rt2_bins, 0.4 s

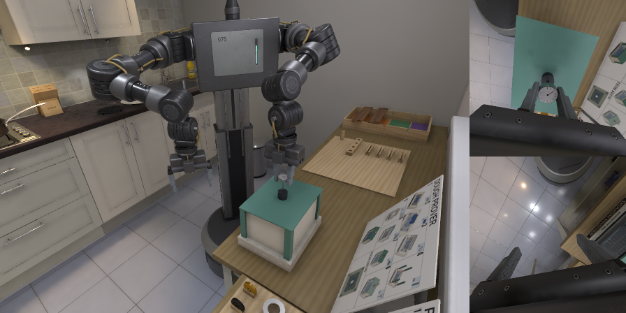R 491 -258 936, 0 0 -100, 0 100 0, 110. L 595 26 975, 0 1 -100, 76 65 0, 33. Base. Camera 1214 -231 1413, -87 15 -47, 20 98 -6

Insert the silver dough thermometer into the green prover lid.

0 128 128 128 128 128 128 0 128 128 102 128 127 128 200 128 128 128
